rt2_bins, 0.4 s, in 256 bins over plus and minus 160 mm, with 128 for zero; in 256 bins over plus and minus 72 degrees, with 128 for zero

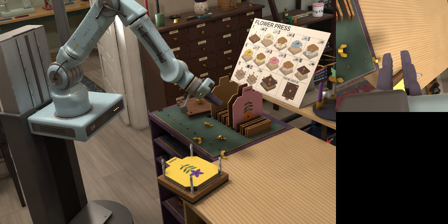R 703 22 195, 77 9 -63, 58 -51 64, 13. Base. Camera 1143 -1207 788, -42 80 -42, 90 42 -10

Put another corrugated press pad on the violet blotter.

0 129 212 142 139 156 131 209 128 128 128
